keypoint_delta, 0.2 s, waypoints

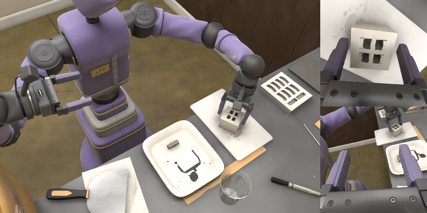R -179 512 419, 87 17 46, 46 7 -89, 68. L 221 776 525, -18 94 -30, -86 0 50, 68. Camera 835, 0 81 59, 100 0 0

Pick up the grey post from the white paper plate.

R536515500493532498494530498 L504465502483489490486501498
